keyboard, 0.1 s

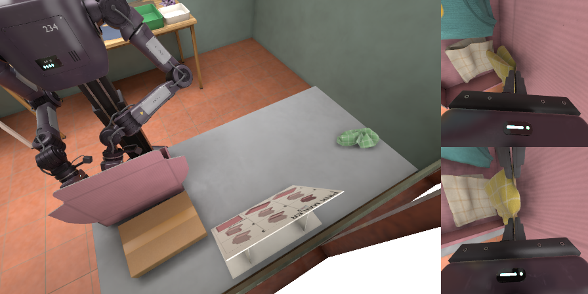R -516 732 265, 42 79 -44, 36 -60 -72, 3. L -430 723 310, -3 76 -65, 36 -59 -72, 2. Base. Camera 885, -4 83 56, 100 4 0

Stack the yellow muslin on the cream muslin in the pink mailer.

R> f7 s1 x3 L> f8 s1 x2
